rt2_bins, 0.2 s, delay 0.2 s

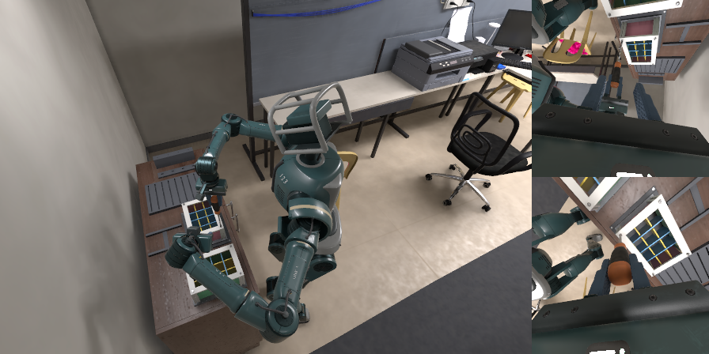R 392 52 1077, -1 -1 -100, 100 -3 -1, 29. L 389 258 1160, 1 -71 -71, 100 1 0, 46. Base. Camera 141 758 1975, 4 -69 -72, -100 -6 -1

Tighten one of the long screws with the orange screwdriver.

0 127 128 128 128 129 45 254 128 128 128 128 128 128 149 128 128 128
